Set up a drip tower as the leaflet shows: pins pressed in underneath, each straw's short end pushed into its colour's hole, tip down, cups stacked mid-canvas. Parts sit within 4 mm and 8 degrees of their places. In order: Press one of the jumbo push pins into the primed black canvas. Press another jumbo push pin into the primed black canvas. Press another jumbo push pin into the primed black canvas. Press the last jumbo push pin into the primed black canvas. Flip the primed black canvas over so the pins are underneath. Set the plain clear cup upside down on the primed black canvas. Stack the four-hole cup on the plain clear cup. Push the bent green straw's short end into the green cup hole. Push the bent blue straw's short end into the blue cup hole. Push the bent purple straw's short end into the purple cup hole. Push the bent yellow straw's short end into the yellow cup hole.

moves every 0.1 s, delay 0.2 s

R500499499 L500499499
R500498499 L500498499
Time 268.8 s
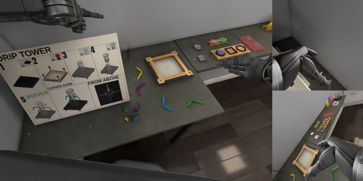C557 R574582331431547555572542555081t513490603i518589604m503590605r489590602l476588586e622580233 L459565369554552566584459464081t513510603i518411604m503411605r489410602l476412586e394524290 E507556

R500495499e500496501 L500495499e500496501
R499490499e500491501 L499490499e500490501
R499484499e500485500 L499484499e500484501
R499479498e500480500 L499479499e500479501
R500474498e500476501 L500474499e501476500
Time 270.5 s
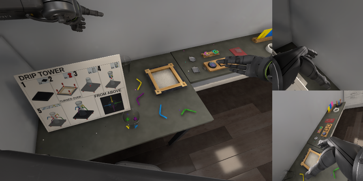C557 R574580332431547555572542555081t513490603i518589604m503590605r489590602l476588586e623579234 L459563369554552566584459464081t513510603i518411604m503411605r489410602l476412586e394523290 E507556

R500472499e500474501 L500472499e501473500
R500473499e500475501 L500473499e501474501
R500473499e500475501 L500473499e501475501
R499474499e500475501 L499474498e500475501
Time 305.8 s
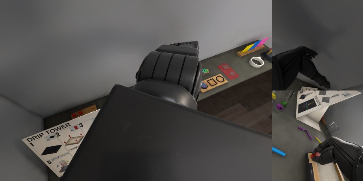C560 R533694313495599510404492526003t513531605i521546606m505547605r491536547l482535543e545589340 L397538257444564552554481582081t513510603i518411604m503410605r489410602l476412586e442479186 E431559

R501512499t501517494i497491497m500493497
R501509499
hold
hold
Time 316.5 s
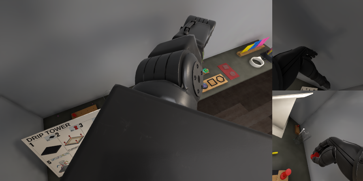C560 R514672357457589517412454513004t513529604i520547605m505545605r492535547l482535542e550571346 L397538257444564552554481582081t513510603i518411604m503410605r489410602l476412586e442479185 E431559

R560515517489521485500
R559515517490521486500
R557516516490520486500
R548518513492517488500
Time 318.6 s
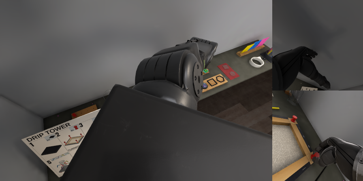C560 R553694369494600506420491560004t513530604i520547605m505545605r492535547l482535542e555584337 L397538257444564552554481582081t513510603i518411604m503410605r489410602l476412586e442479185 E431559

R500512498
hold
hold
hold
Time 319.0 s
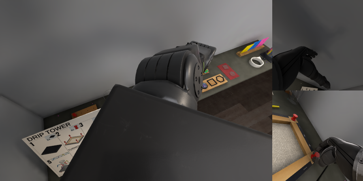C560 R553695370494600507420491560004t513529604i520547605m505544604r492535547l482535542e555587336 L397538257444564552554481582081t513510603i518411604m503410605r489410602l476412586e443479186 E431559

hold
R501503499
R501499498t501509497i499495498m500497499r500501500
R501498499t500503499i500498499m500499499
Rt500499500i499500500m500500499r500499500
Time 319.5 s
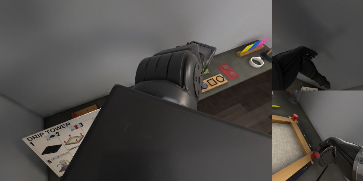C560 R553695370494600507420491560004t513530604i520547605m505545604r492535547l482535542e555587336 L397538257444564552554481582081t513510603i518411604m503410605r489410602l476412586e443479186 E431559

Rt500498500i500501500m500501499r500499500
Rt500498500i500501500m500502500
Rt500497500i500502500m500502500
Rt500494500i500507499m500508500r500500501l500500501
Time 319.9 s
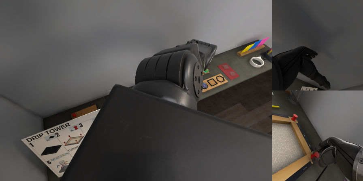C560 R553695369494600506420492560007t513528604i520549605m505546604r492535547l482535542e555585335 L397538257444564552554481582081t513510603i518411604m503410605r489410602l476412586e442479185 E431559

Rt500492501i500510500m500512501r500498502l500499503
Rt500495500i500508500r500499505l500498505
Rt500497500r500499504l500499503
Rt500499500
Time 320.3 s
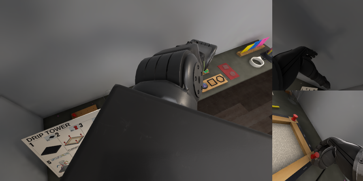C560 R553695369494600506420492560022t513521604i520557605m505556604r492534549l482534544e555585335 L397538257444564552554481582081t513510603i518411604m503410605r489410602l476412586e442479185 E431559

Rr500500502l500500501
R500498498r500500503l501499503
R499493498
R499487498
R499483498
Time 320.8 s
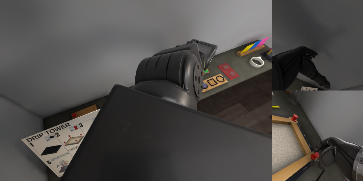C560 R553695369494600506420492560027t513520604i520559605m505559605r492533554l482533548e555585335 L397538257444564552554481582081t513510603i518411604m503410605r489410602l476412586e442479185 E431559

R499481497i500501500
R493474495501498502500t500505499i499498500m500498500
R484468491501496505500t500501500i500499500m500499500
R469470484501492510500t500504500m500499500
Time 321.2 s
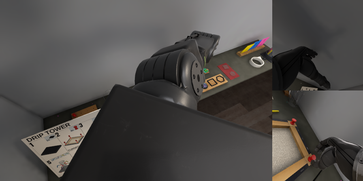C560 R552689368494600506420492560027t513520604i520559605m505559605r492533555l482532549e556579339 L397538257444564552554481582081t513510603i518411604m503410605r489410602l476412586e442479185 E431559

R456476477501488514500t500498500
R448481473501485516500t500499500
R445484471501485517500
R444484471501485518500
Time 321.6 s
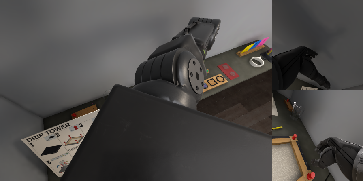C560 R540679363482598507416481551024t513522604i520558605m505558605r492533555l482532549e553570344 L397538257443564552554481582081t513510603i518411604m503410605r489410602l476412586e442479185 E431559

R444485471501484518500
R444485471502484518500
R444485471502484518500
R443485471501484517500
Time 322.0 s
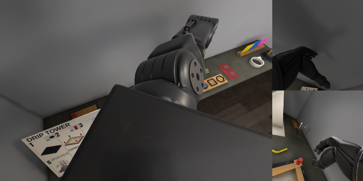C560 R520674353462592503414463535024t513521604i520558605m505558605r492533555l482532549e551569346 L397538257444564552554481582081t513510603i518411604m503410605r489410602l476412586e442479185 E431559

R443484472501484517500m500501500
R442485475502484515500
R440485479503484512500
R438486487504484507500
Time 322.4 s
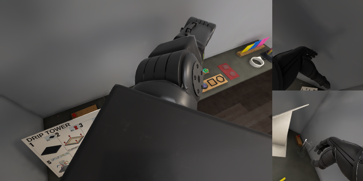C560 R499668343444583496418445518025t513521604i520558605m505558605r492533555l482532549e550572345 L397538257444564552554481582081t513510603i518411604m503410605r489410602l476412586e442479185 E431559

R435485494506484501500
R435487503507485495500
R434488508509486490500
R434492507509487487500
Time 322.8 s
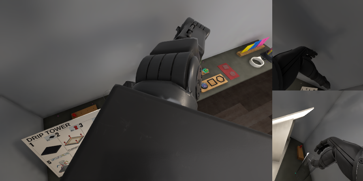C560 R477663339440579489420440499025t513521604i520558605m505559605r492533555l482532549e546574347 L397538257444564552554481582081t513510603i518411604m503410605r489410602l476412586e442479185 E431559

R433497502509489485500
R434504495507493485500
R436509488506496485500
R438515481505499485500
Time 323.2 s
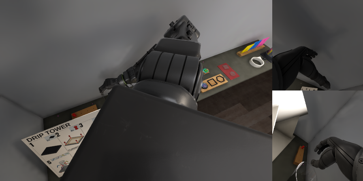C560 R454662340455589489413454481025t513521604i520558605m505559605r492533555l482532549e539575350 L397538257444564552554481582081t513510603i518411604m503410605r489410602l476412586e443479185 E431559

R440518476505500485500
R441520474504501484500
R441519473504501484500
R441519473504501485500
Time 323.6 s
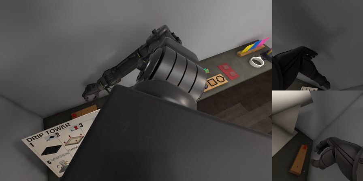C560 R433669334473596493407472477025t513521604i520558605m505559605r492533555l482532549e524583350 L397538257443564552554481582081t513510603i518411604m503410605r489410602l476412586e443479185 E431559

R443520473504501485500e419503481
R450521476504501487500
R459523480503500489500
R474526487502500493500
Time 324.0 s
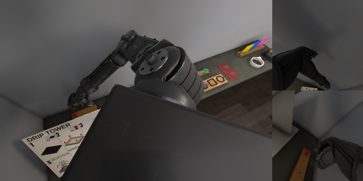C560 R413677325492600497403491478025t513521604i520558605m505559605r492533555l482532549e497586347 L397538257443564552554481582081t513510603i518411604m503410605r489410602l476412586e443479185 E431559

R486526494
R496518498
R500508499501500500500
R501502499
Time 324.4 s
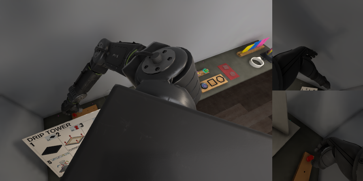C560 R405687321500600499403500478025t513521604i520558605m505559605r492533555l482532549e476587337 L398538257444564552554481582081t513510603i518411604m503410605r489410602l476412586e444479186 E431559

hold
hold
R501503499
R502508499
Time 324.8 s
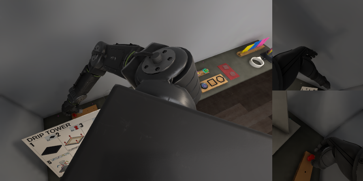C560 R404688321500600499403500478025t513521604i520558605m505559605r492533555l482532549e474587334 L398538257444564552554481582081t513510603i518411604m503410605r489410602l476412586e443479185 E431559

R502510498
R501511498
R501511498
R501510499t500501500i500498500m500498500
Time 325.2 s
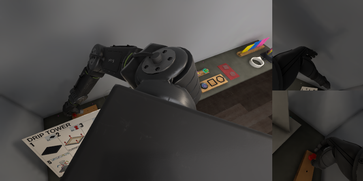C560 R404691321500600499403500478025t513521604i520558605m505559605r492533555l482532549e472588332 L397538257444564552554481582081t513510603i518411604m503410605r489410602l476412586e443479185 E431559

Rt500504500i500496500m500496500
R501502499
Ri500496500m500496500
Rt500503500i500496500m500496500
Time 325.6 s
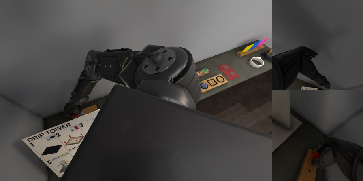C560 R404695321500600499403500478020t513523604i520556605m505556605r492533555l482532549e469590328 L398538257444564552554481582081t513510603i518411604m503410605r489410602l476412586e444479185 E431559

Ri500496500m500496500
Rt500503500i500496500m500496500
Rt500503500i500496500m500496500
Rt500503500i500495500m500496500
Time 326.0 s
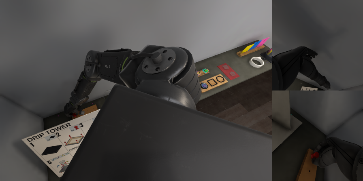C560 R404695321500600499403500478012t513526604i520551605m505551605r492533555l482532549e469590328 L398538257444564552554481582081t513510603i518411604m503410605r489410602l476412586e443479185 E431559

Rt500503500i500495500m500496500
Rt500499500i499500500m500495500
Rm500495500
Rt500502499i499497499m500500499
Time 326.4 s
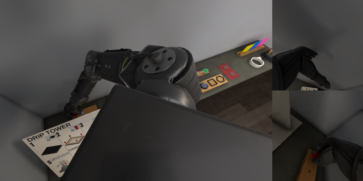C560 R404695321500600499403500478007t513528605i521548606m505547605r492533555l482532549e469590328 L398538257444564552554481582081t513510603i518411604m503410605r489410602l476412586e443479185 E431559

Rt501509498i499494499m500499499
Rt501510498r500500498l500500498
Rt501510497i499494498m500497498
R501497498t501510497m499496498r500500497l501500498
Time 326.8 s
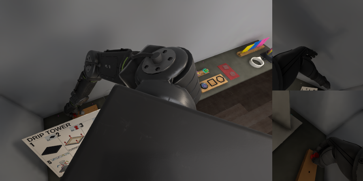C560 R404695321500600500403500478006t513528604i520547606m505546605r492533555l482532549e469590328 L398538257444564552554481582081t513510603i518411604m503410605r489410602l476412586e443479185 E431559

R502491498i499493497l501500498
R502481498r500500498
R502468498499502500500m500497499r499500498l500500498
R502457498498504500500
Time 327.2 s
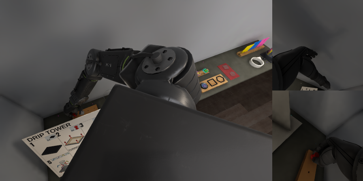C560 R404693321500600500403500478004t512529604i521547606m505545604r492533552l483532547e469590329 L398538257444564552554481582081t513510603i518411604m503410605r489410602l476412586e444479185 E431559

R503447498494510501500r500500498l500500498
R503441498491517501500t502511496i498493497r500501498l500501498
R504438499488522501500t502512496i498492497m500496498
R504438498487525501500t502513496i497491497
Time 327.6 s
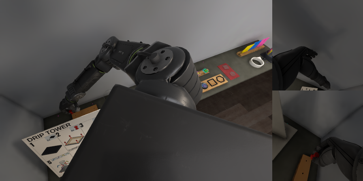C560 R405678320500600495401499486004t512529604i521547606m505545605r492533550l482533545e481587339 L398538257444564552554481582081t513510603i518411604m503410605r489410602l476412586e443479185 E431559

R505438497486526501500r500501499l500501499
R505439496485526501500
R505439495485527501500t503512496i498490496r500501499e520484513
R505441492485527500500
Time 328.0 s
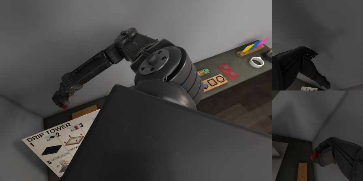C560 R406656320495598481401498516004t512530604i520547606m505545605r492535548l482534543e495584347 L397538257444564552554481582081t513510603i518411604m503410605r489410602l476412586e443479185 E431559

R504442489485527500500
R503446486485526500500
R502454486487522501500
R501464487490518500500r499501499l500501500
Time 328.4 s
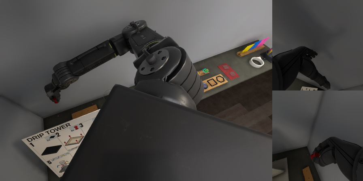C560 R406635317485593467412503547003t512530604i521547606m505544605r492535548l482534543e501579351 L397538257444564552554481582081t513510603i518411604m503410605r489410602l476412586e443479185 E431559

R501478491494511500500
hold
hold
hold
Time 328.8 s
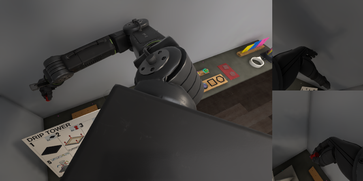C560 R407623314478589460423509563003t512530604i521547606m505544605r491536547l482535543e502577352 L397538257444564552554481582081t513510603i518411604m503410605r489410602l476412586e443479185 E431559

hold
hold
R500500498
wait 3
B499500499
B494501493
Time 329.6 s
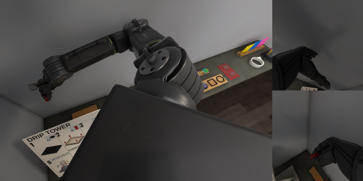C560 R406623314478589460423509564003t512530604i521547606m505544605r491536547l482535543e501577352 L397538257444564552554481582081t513510603i518411604m503410605r489410602l476412586e443479185 E431559

Rt503512496i497489496m500497499 B484502481
B472504467
B462506454
Rt503508497i498491496m500499499 B453507443
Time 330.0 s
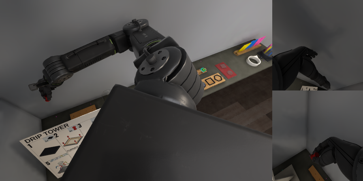C560 R407624313478589460423510563003t512530604i521547606m505544605r491536547l482535543e504577351 L398539257444565552554481582081t513510603i518411604m503410605r489410602l476412586e446479185 E431559

B446509435
Ri498492497 B441510430
B439511427
B439511426
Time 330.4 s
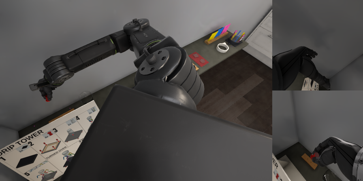C560 R407623313477589460423509563004t513529604i521546605m505544605r491536547l482535543e502577351 L398538256443564552554481582081t513510603i518411604m503410605r489410602l476412586e444479184 E431559

B442511429
B446509434
R499500499 B453508442
B461506453
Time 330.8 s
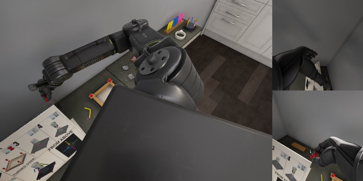C560 R406623313477589460423509563004t513529604i521547606m505545604r491536547l482535543e501577352 L397538256443564552554481582081t513510603i518411604m503410605r489410602l476412586e442479185 E431559

B471504465
B482502479
B493500491
B500493494
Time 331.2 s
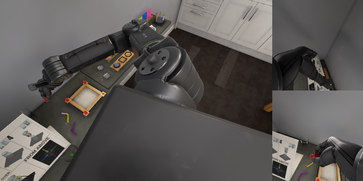C560 R405623314477589460423509563004t513529604i521547606m505545604r491536547l482535543e499578352 L397538257443564552554481582081t513510603i518411604m503410605r489410602l476412586e441479186 E431559

B501483488
B500471479
B499461471
B499453465
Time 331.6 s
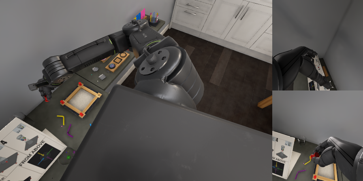C559 R406623315478589461423509564004t513529604i521547606m505545604r491536547l482535543e502578354 L397538257444564552554480582081t513510603i518411604m503410605r489410602l476412586e444479188 E431559

B498448461
B498445460
B499446460
B499450462
